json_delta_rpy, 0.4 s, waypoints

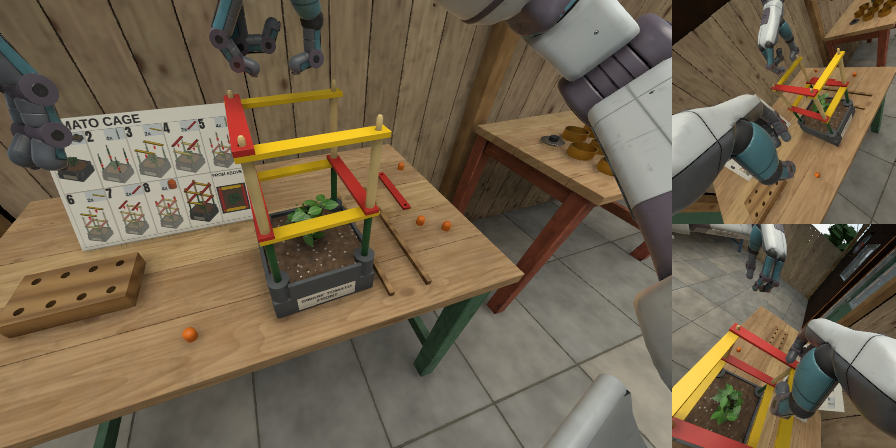R 643 -193 393, 3 3 -100, 23 97 4, 23, tips 25 28 134, 25 88 135, 9 54 93. L 519 77 396, 0 0 -100, -71 70 0, 36, tips 21 -30 153, 34 -86 154, 9 -86 155. Base. Head -32 43. Camera 248 -44 493, 62 -39 -68, -53 -85 0

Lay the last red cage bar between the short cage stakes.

{"right": {"position": {"x": 37.0, "y": -146.4, "z": -8.3}, "rotation": {"roll": -0.2, "pitch": 0.7, "yaw": -1.3}, "thumb": {"thumb_x": 0.1, "thumb_y": -0.1, "thumb_z": 0.0}, "index": {"index_x": 0.0, "index_y": -0.1, "index_z": 0.0}, "middle": {"middle_x": 0.0, "middle_y": 0.4, "middle_z": 0.3}}, "left": {"position": {"x": 0.1, "y": -0.1, "z": -0.7}, "rotation": {"roll": 0.1, "pitch": 0.1, "yaw": 0.0}, "thumb": {"thumb_x": -0.1, "thumb_y": -0.5, "thumb_z": 0.0}}, "head": {"pan": 0.1, "tilt": 0.0}}
